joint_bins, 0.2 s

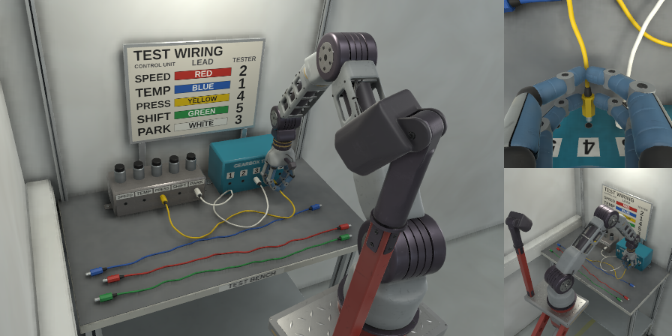R joints 14 48 97 -1 38 -96, 768 -145 58, -4 0 -100, 13 99 -1, 0, tips 19 -8 143, 18 5 142, -18 13 145, -18 -13 145. Torso joints 535. Base. Camera -124 626 905, 67 -49 -56, -53 -84 10

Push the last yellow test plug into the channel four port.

128 128 127 128 128 128 0 128 128 128 128 128 128 128 128 128 128 128 128 128 128 128 128
